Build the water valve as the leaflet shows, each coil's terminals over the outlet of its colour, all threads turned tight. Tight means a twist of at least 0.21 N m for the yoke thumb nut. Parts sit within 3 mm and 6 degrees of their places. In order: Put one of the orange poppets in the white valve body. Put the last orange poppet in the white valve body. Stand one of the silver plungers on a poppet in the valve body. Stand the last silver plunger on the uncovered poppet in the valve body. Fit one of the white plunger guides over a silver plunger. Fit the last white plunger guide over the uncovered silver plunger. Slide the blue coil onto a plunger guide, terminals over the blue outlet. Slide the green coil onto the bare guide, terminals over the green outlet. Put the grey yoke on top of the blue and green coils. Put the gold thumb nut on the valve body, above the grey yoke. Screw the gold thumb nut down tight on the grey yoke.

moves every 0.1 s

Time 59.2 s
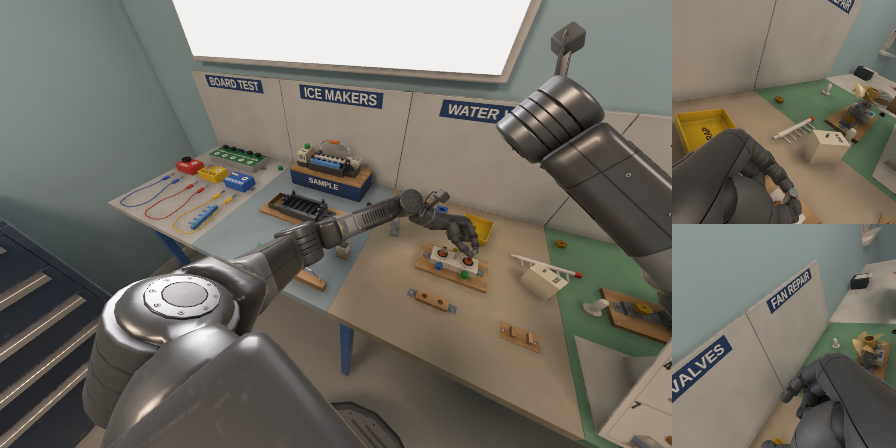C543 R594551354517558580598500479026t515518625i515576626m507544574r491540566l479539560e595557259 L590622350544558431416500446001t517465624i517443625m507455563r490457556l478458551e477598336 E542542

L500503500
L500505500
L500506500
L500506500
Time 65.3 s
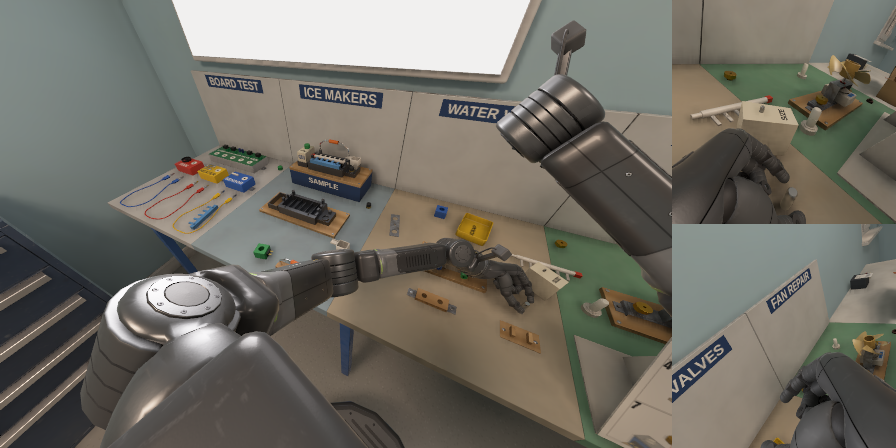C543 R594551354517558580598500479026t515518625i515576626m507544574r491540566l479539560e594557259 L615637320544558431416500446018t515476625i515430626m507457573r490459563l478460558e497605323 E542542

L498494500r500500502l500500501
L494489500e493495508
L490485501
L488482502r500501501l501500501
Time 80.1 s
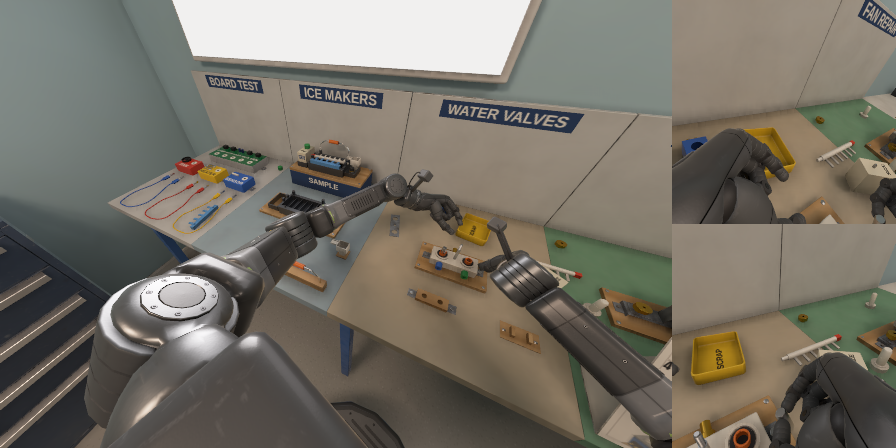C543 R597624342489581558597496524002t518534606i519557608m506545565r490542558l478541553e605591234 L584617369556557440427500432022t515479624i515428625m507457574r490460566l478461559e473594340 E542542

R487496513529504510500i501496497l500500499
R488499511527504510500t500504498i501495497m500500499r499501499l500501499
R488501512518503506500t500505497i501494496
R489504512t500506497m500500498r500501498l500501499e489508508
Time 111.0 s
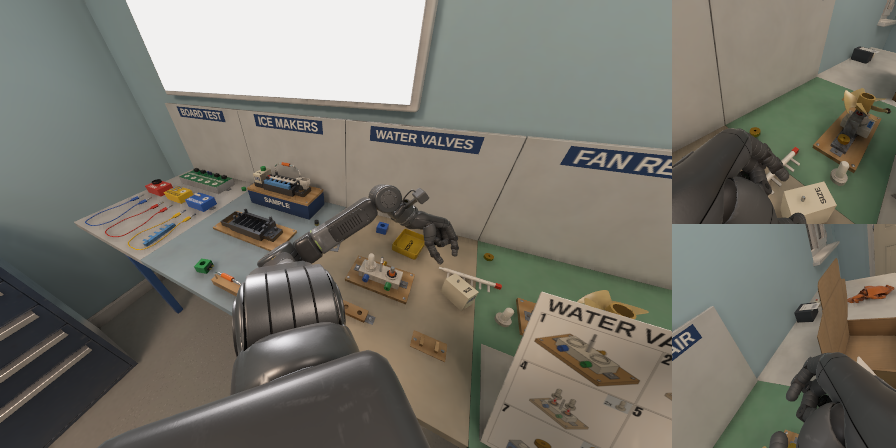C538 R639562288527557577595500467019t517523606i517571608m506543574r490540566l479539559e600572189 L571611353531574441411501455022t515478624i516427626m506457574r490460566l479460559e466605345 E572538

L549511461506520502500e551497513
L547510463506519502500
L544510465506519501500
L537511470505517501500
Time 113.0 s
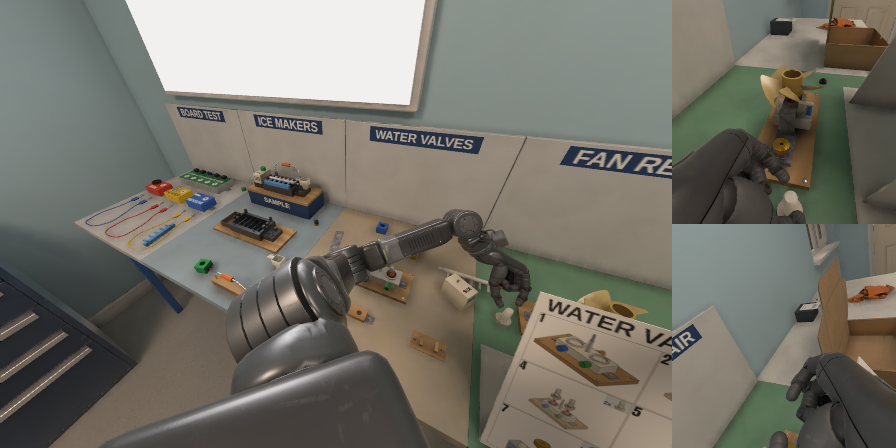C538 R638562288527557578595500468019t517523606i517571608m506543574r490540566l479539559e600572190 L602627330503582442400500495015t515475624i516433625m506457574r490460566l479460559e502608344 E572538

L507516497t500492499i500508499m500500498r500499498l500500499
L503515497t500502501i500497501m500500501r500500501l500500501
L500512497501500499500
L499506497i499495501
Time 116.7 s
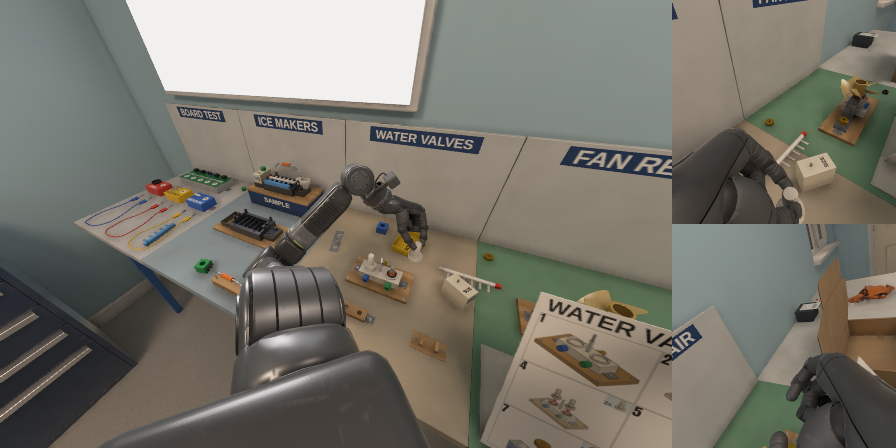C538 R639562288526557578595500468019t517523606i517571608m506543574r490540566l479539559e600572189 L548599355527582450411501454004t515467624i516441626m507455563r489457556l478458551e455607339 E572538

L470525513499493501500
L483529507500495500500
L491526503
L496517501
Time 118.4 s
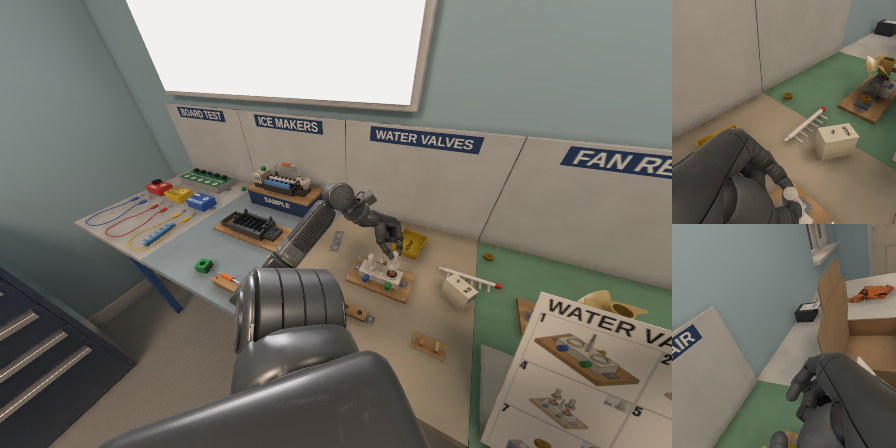C538 R639562288527557578595500468019t517523606i517571608m506543574r490540566l479539559e600572190 L537613361528581448416495446004t515467624i516441626m507455563r489457556l478458551e451613330 E572538

L500504500
L500505499
L500507498
L500509498
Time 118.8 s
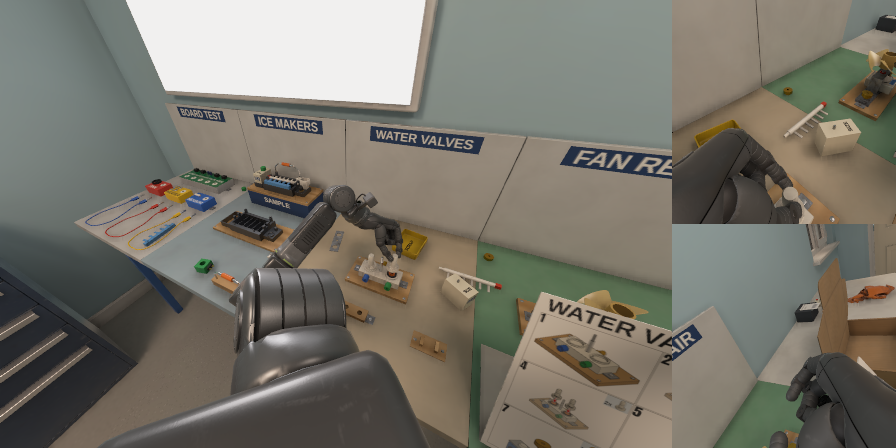C538 R639562288527557578595500468019t517523606i517571608m506543574r490540566l479539559e600572190 L537616361528580448416494446004t515467624i516441626m507455563r489457556l478458551e451613329 E572538

L500511499
L500511499
L500509499
L500510499
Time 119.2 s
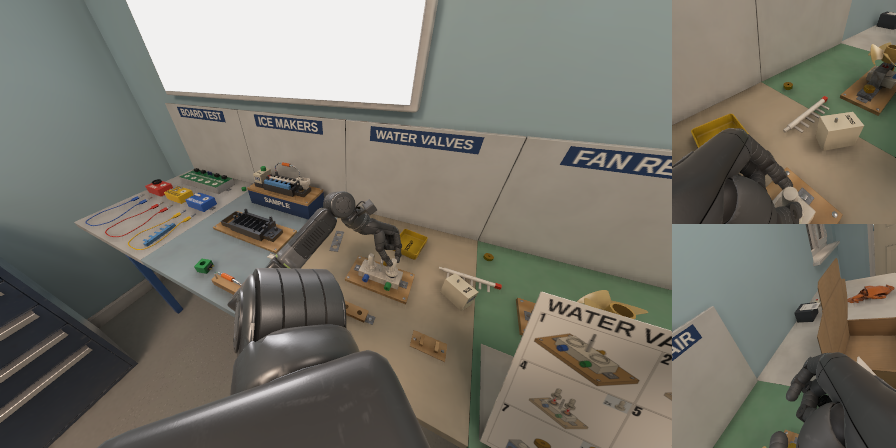C538 R639562288527557578595500468019t517523606i517571608m506543574r490540566l479539559e600572190 L537621361528581448416494446005t516468624i516441626m507455563r489457556l478458551e450615327 E572538

L500507500
L500503499
hold
hold
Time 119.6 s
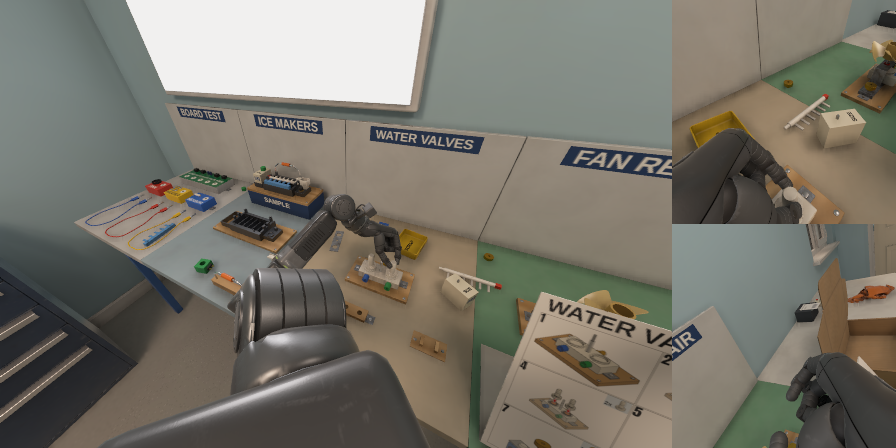C538 R639562288527557578595500468019t517523606i517571608m506543574r490540566l479539559e600572190 L537623361528580448416494446005t516467624i516441626m507455563r489457556l478458551e450615326 E572538

Lt501488497i502512496
Lt500496499i500504499
Lt500501500i500499500
Lt500501500
Lt500502500i500498500
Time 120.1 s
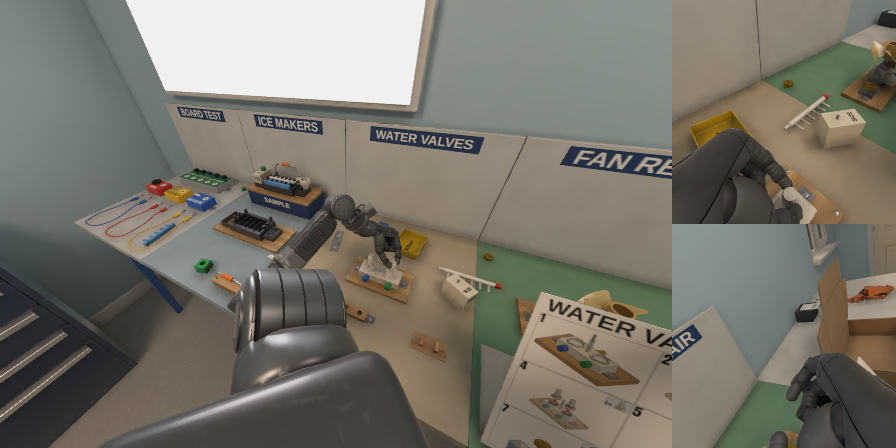C538 R639562288527557578595500468019t517523606i517571608m506543574r490540566l479539559e600572190 L537623361528580448416494446007t515469624i516439626m507455563r489457556l478458551e450615326 E572538

Lt501502500i500498500
Lt500506500i499492500m500500502r500501502l500501501
Lt500510500i499488500m500502504r500502504l501502503
Lt499508500m500501504r501503505l501503504
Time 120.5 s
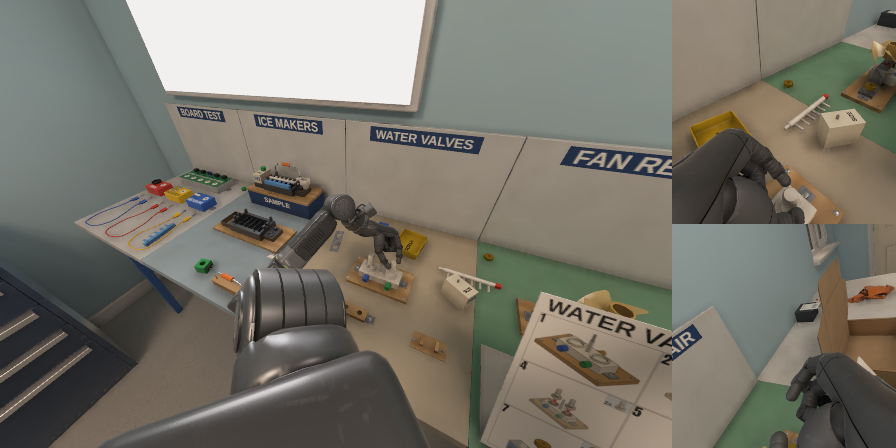C538 R639562288527557578595500468019t517523606i517571608m506543574r490540566l479539559e600572190 L537622361528581448416494446013t515473624i515435626m507455564r490457557l478459552e450615326 E572538

Lm500501507r500501506l501501505
Lm500500506
Lm500500506r500500504l500500503
Lm500500502
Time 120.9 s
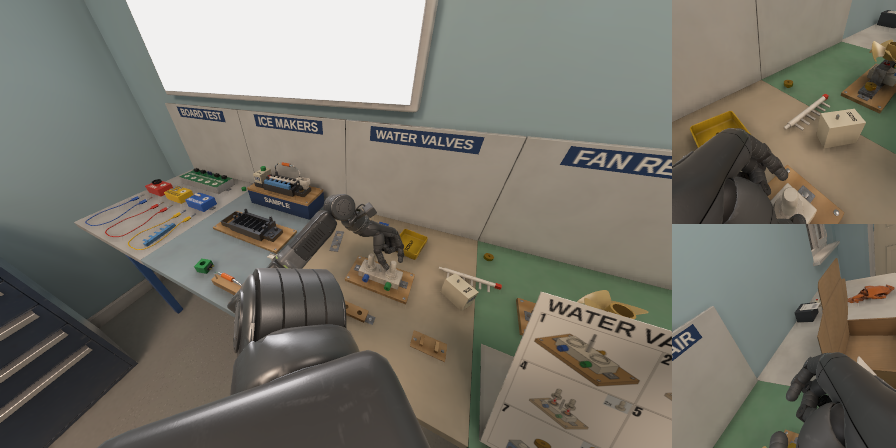C538 R639562288527557578595500468019t517523606i517571608m506543574r490540566l479539559e600572190 L537622361528581448416494446023t515480624i515426626m507457572r490459564l479461557e450615326 E572538

Lm500500502r500500502l500500502
Lr500500502
L500495500
L499491501
L498486503
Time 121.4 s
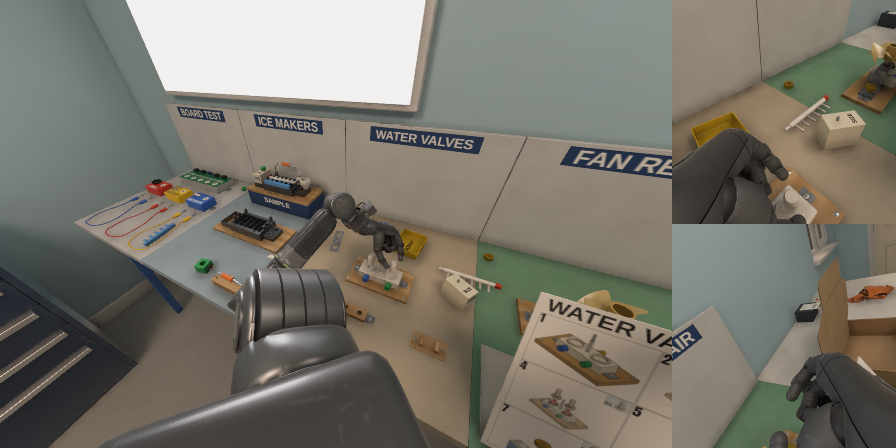C538 R639562288527557578595500468019t517523606i517571608m506543574r490540566l479539559e600572190 L536621361528581448416494446024t515480624i515426626m507457574r490459566l478461559e450615327 E572538

L498480504500498500500
L499471508501488500500
L500464512502477501500
L500460514503471502500
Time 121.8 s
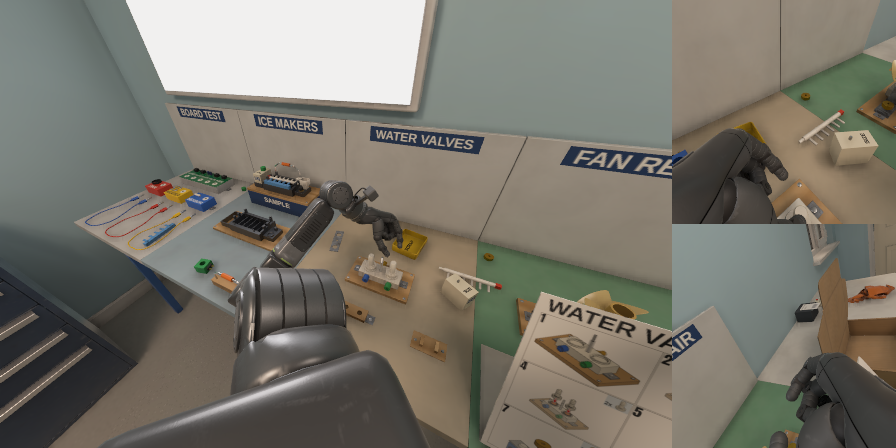C538 R639562288527557578595500468019t517523606i517571608m506543574r490540566l479539559e600572189 L536610365535581454426494433024t515480624i515426626m507457574r490459566l478461559e450612330 E572538

L501459515503469502500
L502461515503469502500
L502465516503469502500
L503468521503469502500
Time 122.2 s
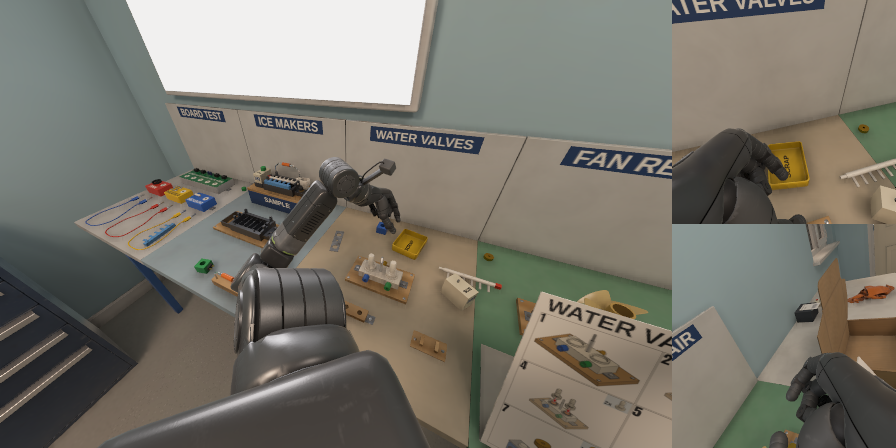C538 R639562288527557578595500468019t517523606i517571608m506543574r490540566l479539559e600572190 L537595373549584477463496407024t515480624i515426626m507457574r490460566l478461559e451606337 E572538

L504472528503469502500
L506482535503469502500
L507494541502469502500
L508507545501469502500
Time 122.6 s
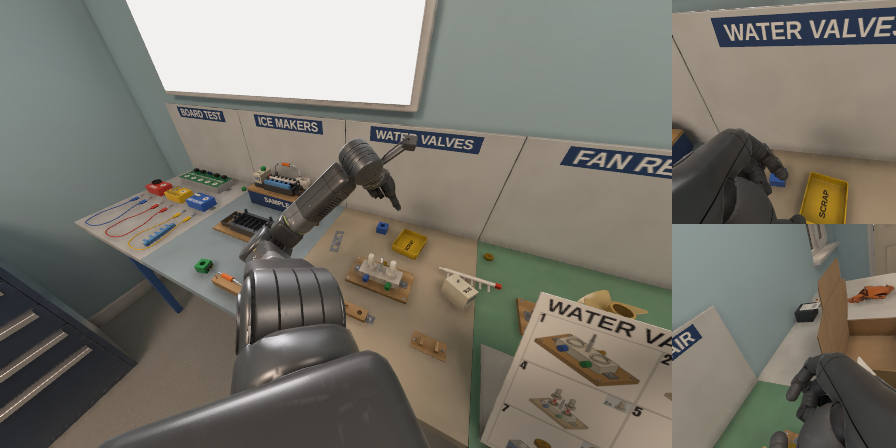C538 R639562288527557578595500468019t517523606i517571608m506543574r490540566l479539559e600572190 L539587389551586503507499400024t515480624i515426626m507457574r490459566l478461559e456595348 E572538

L507516544499469502500
L506524534499469502500e513472518
L505529523499470503500e514471517
L504531516499473502500e515468516
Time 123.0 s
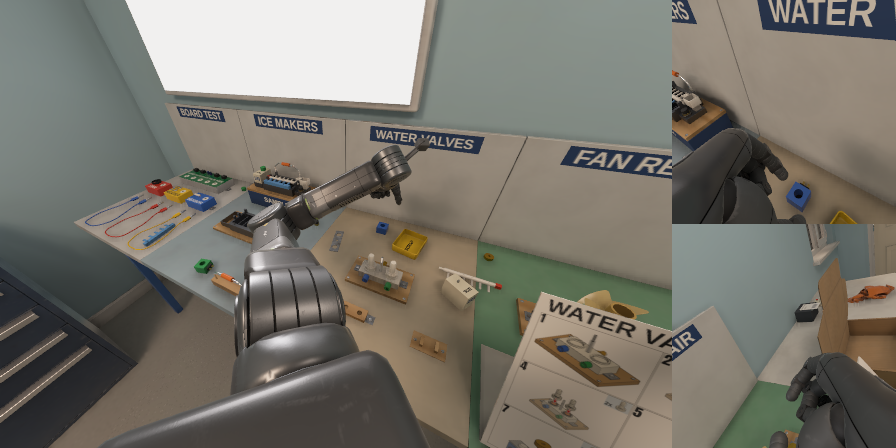C538 R639562288527557577595500468019t517523606i517571608m506543574r490540566l479539559e600572189 L541595403543588520544499410024t515480624i515426626m507457574r490459566l478461559e462583356 E572538

L503531514499476502500e518475513
L501531513499477502500e524491509
L501532512499476501500
L502532511499476501500
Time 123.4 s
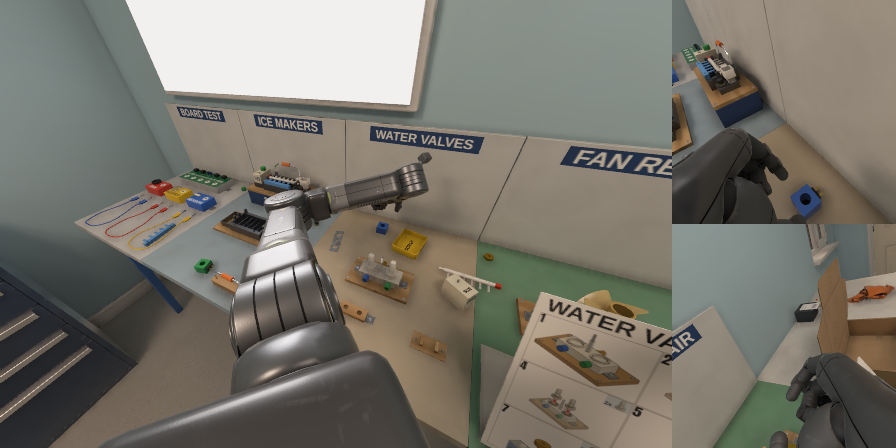C538 R639562288527557577595500467019t517523606i517571608m506543574r490540566l479539559e600572189 L541610411530589534576499435024t515480624i515426626m507457574r490459566l478461559e471579360 E572538

L504532510498479502500
L504533509499482502500
L503530507500488501500
L501525504
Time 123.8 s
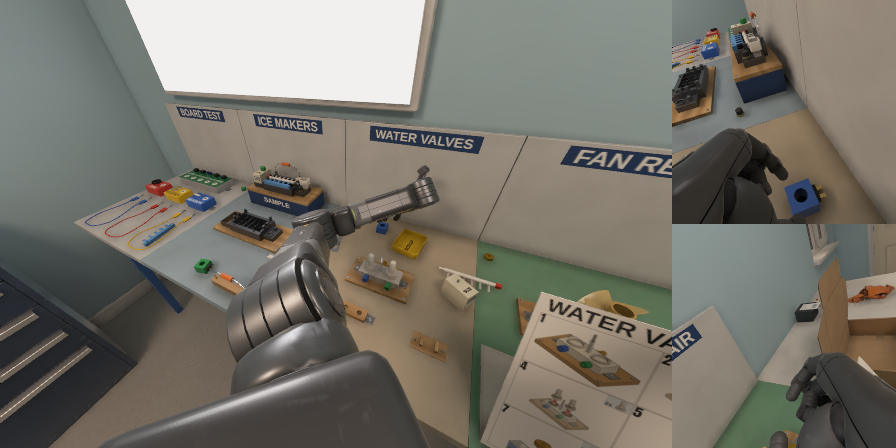C538 R639562288527557577595500468019t517523606i517571608m506543574r490540566l479539559e600572189 L542623415519591538590500456024t515480624i515426626m507457574r490459566l478461559e485590357 E572538

L499515502500499500500
L499507499
L499500499
hold
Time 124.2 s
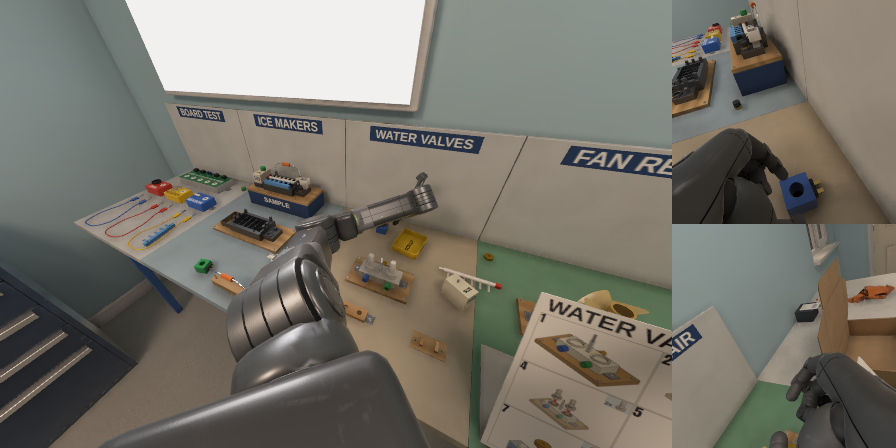C538 R639562288527557578595500468019t517523606i517571608m506543574r490540566l479539559e600572189 L543629417518591538591500458024t515480624i515426626m507457574r490459566l478461559e486592356 E572538

hold
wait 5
L497500499t500502500i500498500
L495502500t500505500i500495500
L494503500500501500500t500505500
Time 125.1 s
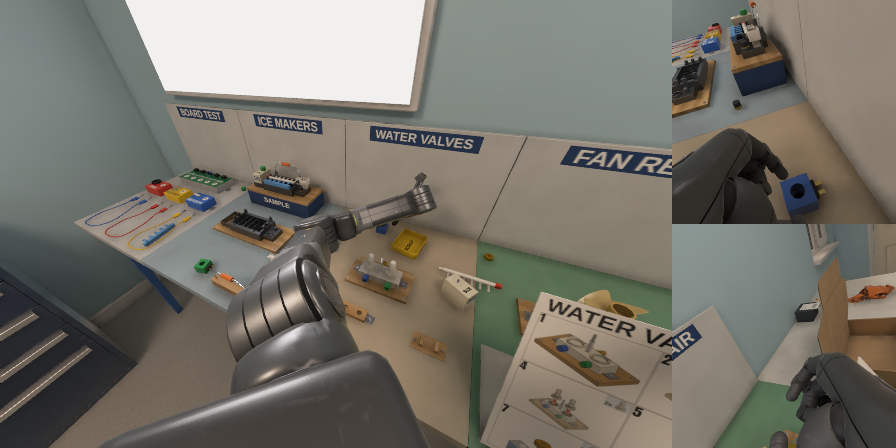C538 R639562288526557578595500468019t517523606i517571608m506543574r490540566l479539559e600572189 L542629417518591538591500458025t515481624i515425626m507457574r490459566l478461559e485592356 E572538

L494504500
L494504501500501500500
L494505501500501500500
L494509501
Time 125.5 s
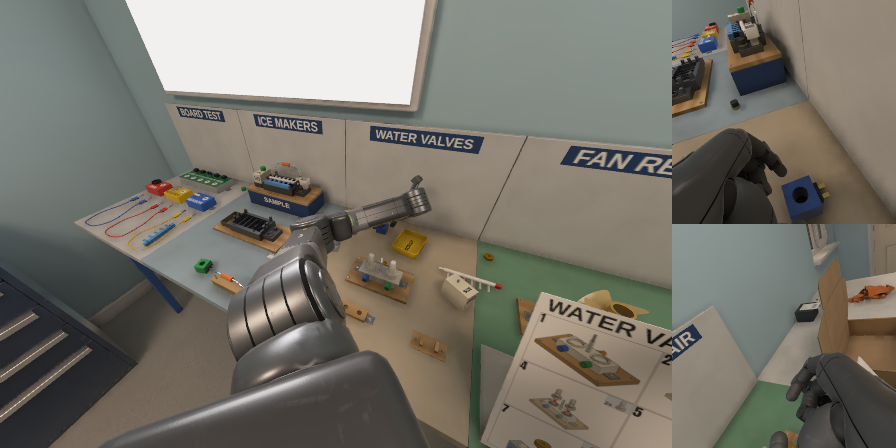C538 R639562288526557578595500468019t517523606i517571608m506543574r490540566l479539559e600572189 L539632418518591538590500456031t515485624i515421626m507457574r490459566l478461559e482592356 E572538

L495514500
L496515500e496502498
L498511499
L499505499
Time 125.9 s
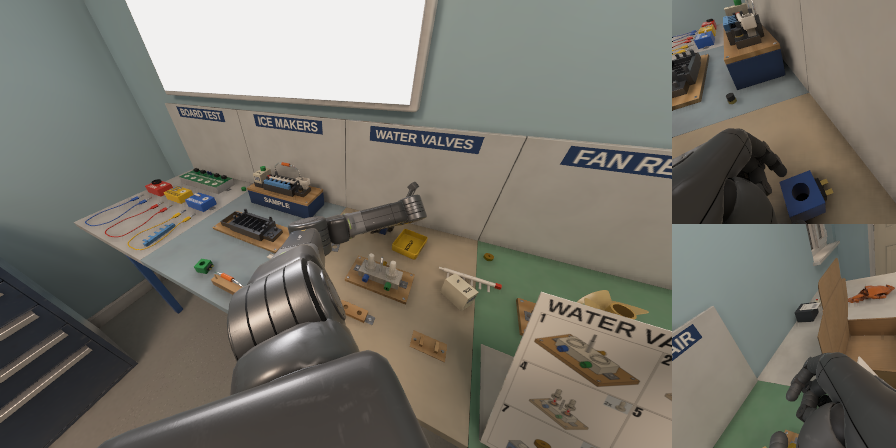C538 R639562288526557578595500468019t517523606i517571608m506543574r490540566l479539559e600572189 L538638418518591538590500456031t515485624i515421626m507457574r490459566l478461559e481593355 E572538

L500502498500501500500
hold
hold
Lt500496500i500504500
Lt500494500i500506500
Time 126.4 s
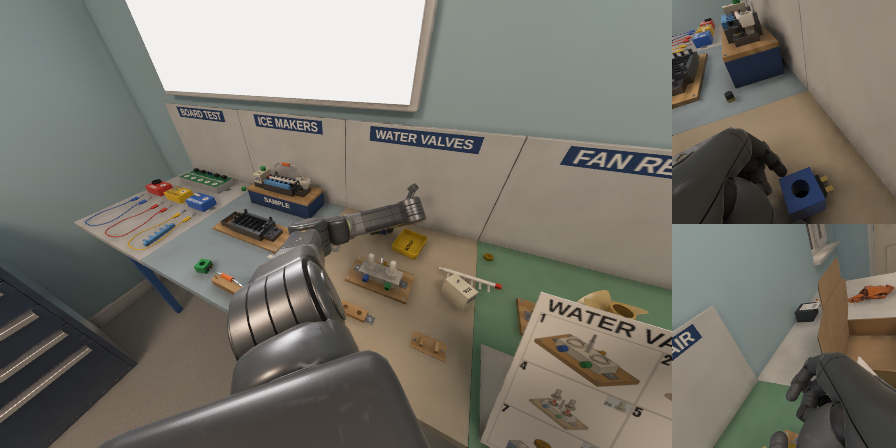C538 R639562288526557578595500468019t517523606i517571608m506543574r490540566l479539559e600572189 L538639418519591538589500455031t515485624i515421626m507457574r490459566l478461559e481594355 E572538

Lt500494500i500506500
Lt500495500i500507500
L499498499t500496500i500507500
Lt500501500i500503499
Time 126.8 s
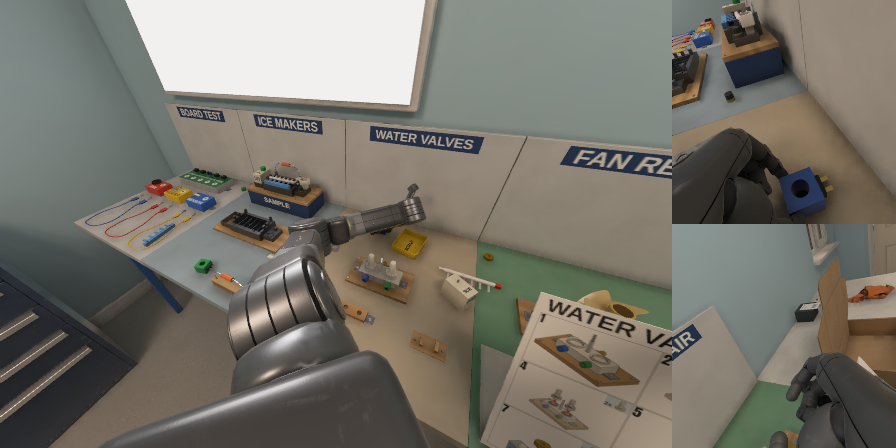C538 R639562288526557578595500468019t517523606i517571608m506543574r490540566l479539559e600572189 L538639418519591538590500455021t515479625i515429626m507457574r490459566l478461559e481594355 E572538

Lt501490498i502512497m500500499r500500498l501500499
Lt502478494i503521493m500500497r500500497l501500497
L500498499t503470491i504527491
L500495499i504527491m500500497r500500497
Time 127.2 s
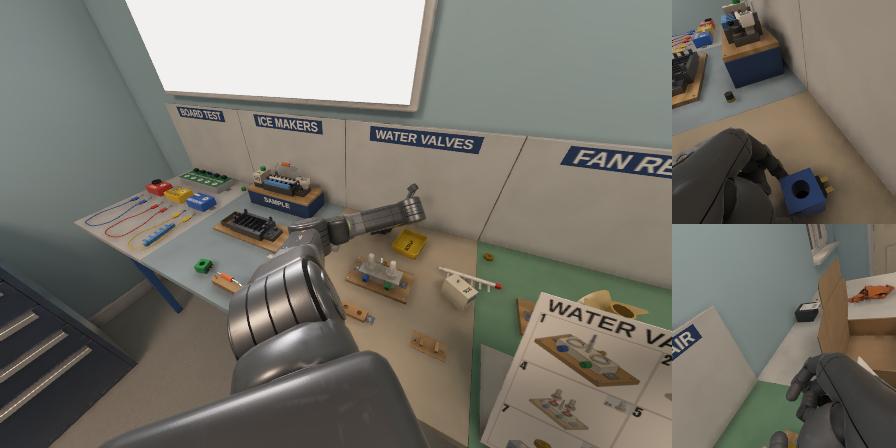C538 R639562288526557578595500468019t517523606i517571608m506543574r490540566l479539559e600572189 L538639418519591538590500455019t515478624i515431625m507457572r490460564l479461558e481594355 E572538

L499492499i504528490m500500497r500500497l501500498
L499488499m500500497l501500498
L499486498501502500500t503471491m500500497r500500497l500500498
L496486493501513500500m500500497l500500498
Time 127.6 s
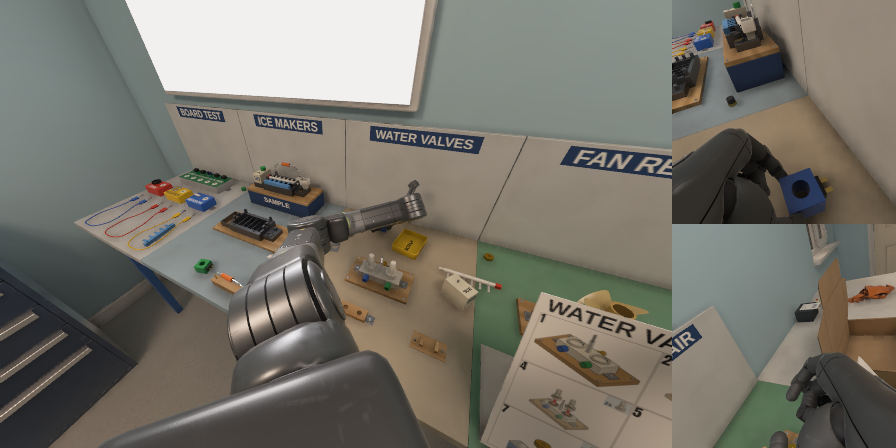C538 R639562288526557578595500468019t517523606i517571608m506543574r490540566l479539559e600572189 L538636418519591538589500455019t515478624i514431625m507457569r490460561l479461555e480592356 E572538

L492488488500524500500
L493490486500525500500m500500497r500499497l500499498e459456509
L495492488500520499500
L497494490499517500500e480465504
